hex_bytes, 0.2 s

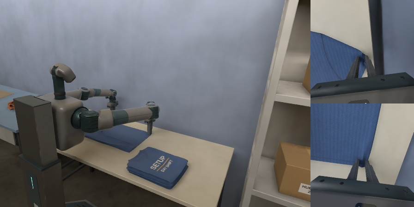R -11 849 1682, 0 100 0, 45 0 89, 23. L -407 849 2022, 0 100 0, 45 0 89, 22. Base. Camera 1664, 1 32 95, 100 -5 0

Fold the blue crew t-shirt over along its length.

8027DF8008077FC7FED648007DF8017FF7F77FDD94800800800
